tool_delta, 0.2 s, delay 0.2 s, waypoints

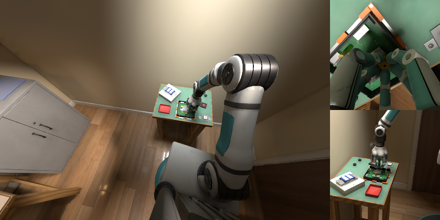R 224 779 484, 0 100 0, -26 0 -97, 19, tips 0 -17 146, 16 -5 146, 10 14 146, -10 15 146, -17 -5 146. Camera 834, 0 86 51, 100 0 0

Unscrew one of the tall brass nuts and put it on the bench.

R499500500500500560504t500497500i502500500m502502500r499501501l498499500
